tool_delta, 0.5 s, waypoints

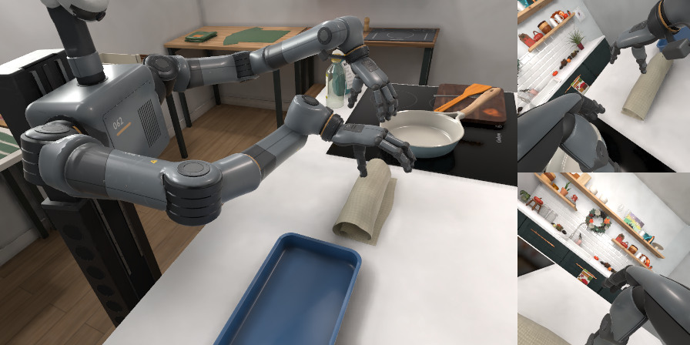R 242 467 659, 45 86 -24, 76 -51 -41, 96, tips 17 -9 123, 29 102 125, 6 103 124, -18 103 121. L 260 437 893, 1 100 0, -58 0 81, 96, tips 17 13 122, 29 -106 124, 6 -107 125, -18 -107 121. Base. Camera 592, -6 57 82, 99 10 0

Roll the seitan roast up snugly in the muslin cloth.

R500455475500500500499t500500500i500500500m500500500r500500500 L500500500t501500501i500500500m500500500r500500500 B500500500
